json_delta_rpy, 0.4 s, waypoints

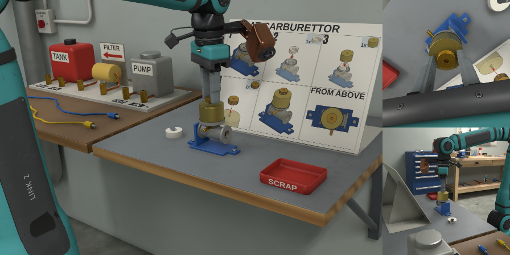R 524 92 931, 0 1 -100, 34 94 0, 34. Camera -188 -653 1231, 62 71 -34, 74 -67 -6

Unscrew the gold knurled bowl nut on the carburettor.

{"arm": {"position": {"x": 0.0, "y": 0.0, "z": -2.0}, "rotation": {"roll": -0.6, "pitch": -0.1, "yaw": -58.5}}}
